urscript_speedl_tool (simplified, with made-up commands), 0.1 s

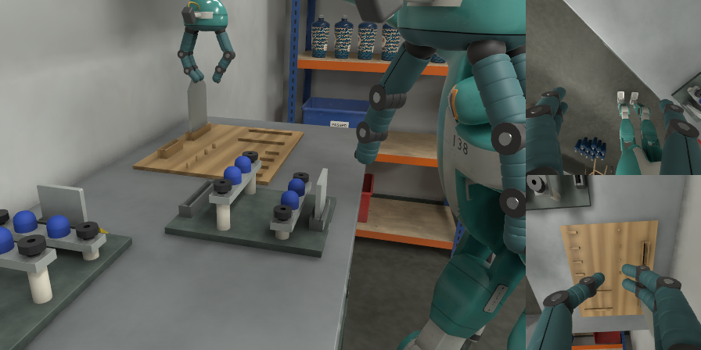R -113 135 912, -1 100 0, -96 -1 27, 24, tips 0 -21 145, 12 20 147, -12 20 147. L 121 109 279, 0 100 0, -42 0 91, 126, tips 0 75 145, 12 -74 147, -12 -74 147. Base. Camera 1180, 1 36 93, 100 -2 0

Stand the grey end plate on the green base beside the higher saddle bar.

right: speedl(in_tool([-0.232, 0.138, 0.005, 0.00, 0.00, 0.00]), a=5)
right: rq_move(206)
right: set_thumb([0.000, 0.000, 0.000])
right: set_index([0.000, 0.000, 0.000])
right: set_middle([0.000, 0.000, 0.000])
left: speedl(in_tool([0.000, 0.000, 0.000, 0.00, 0.00, 0.00]), a=5)
left: rq_move(0)
left: set_thumb([0.000, 0.000, 0.000])
left: set_index([0.000, 0.000, 0.000])
left: set_middle([0.000, 0.000, 0.000])
set_base([0.000, 0.000, 0.00])
